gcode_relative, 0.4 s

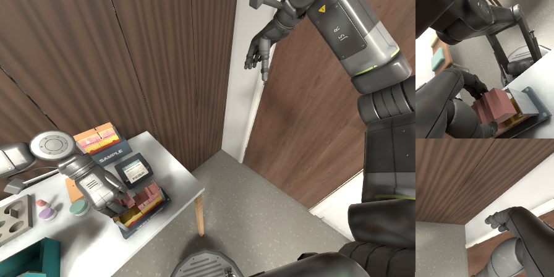R 524 -294 1283, 0 0 -100, 100 0 0, 96, tips 15 -12 123, 21 106 124, 4 106 125, -13 107 122, -28 104 102. L 318 206 999, 17 -10 -98, 85 52 10, 38, tips 14 -21 124, 23 -74 125, 6 -74 125, -10 -43 55, -22 -42 51. Base. Camera 80 -20 1434, 71 -18 -68, -24 -97 0

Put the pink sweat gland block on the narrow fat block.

T2 G91 G1 X-0.1 Y0.2 Z-15.0 A-0.1 B0.0 C0.2 S23.5
